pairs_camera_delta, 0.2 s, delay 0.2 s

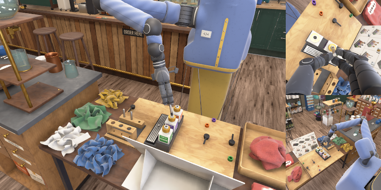R 125 30 997, 25 93 27, 0 28 -96, 0, tips 0 -11 175, 15 15 178, -15 4 175. Base. Camera 803, -1 -83 -56

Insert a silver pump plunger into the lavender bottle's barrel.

position x=+1 y=+3 z=-1 rotation rx=+2.5 ry=-1.0 rz=+1.5 thumb thumb_x=+0 thumb_y=+6 thumb_z=-2 index index_x=+0 index_y=-11 index_z=-4 middle middle_x=+0 middle_y=-2 middle_z=+0
